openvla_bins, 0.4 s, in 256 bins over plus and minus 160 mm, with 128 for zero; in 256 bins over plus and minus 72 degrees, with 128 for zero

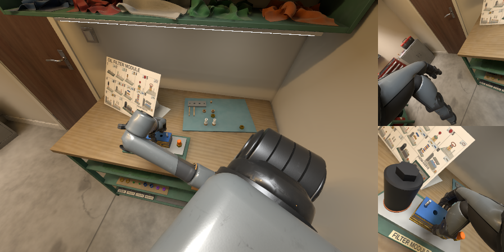R -149 42 675, -1 67 74, 21 -72 66, 48, tips 17 15 123, 27 80 125, 6 80 124, -13 42 57. L -548 212 306, 0 67 74, 74 50 -45, 96, tips 17 13 122, 29 -106 123, 6 -107 125, -18 -107 121. Base. Head -48 48. Camera 624, 0 -67 -74

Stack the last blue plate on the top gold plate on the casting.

128 122 123 128 128 128 135 126 108 132 129 140 130 128 139 131 128 128 128 128 128 128 128 128 128 255 128 128 128 128 128 128 128 128 128 128 128 128 128 128 128 128 128
